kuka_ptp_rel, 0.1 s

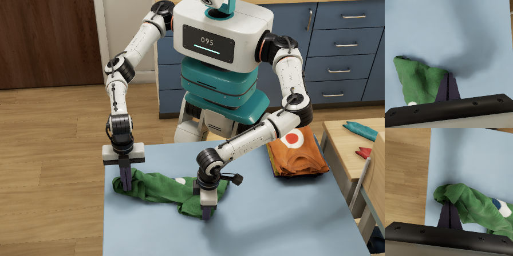R joints 74 1 -67 47 63 -92 4, 596 -36 848, 4 3 -100, -62 79 0, 2. L joints 91 34 -107 69 101 -77 -25, 555 242 836, -6 -4 -100, 85 53 -7, 2. Torso joints 345. Base. Camera 1405 678 2037, -65 -38 -66, -51 86 2

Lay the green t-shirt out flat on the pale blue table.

R: PTP_REL {A1 0.43, A2 -0.09, A3 0.22, A4 -0.08, A5 0.12, A6 -0.43, A7 -0.04}
R: GRIP(0.0)
L: PTP_REL {A1 0.46, A2 0.31, A3 0.21, A4 0.57, A5 0.03, A6 -0.50, A7 0.27}
L: GRIP(0.0)
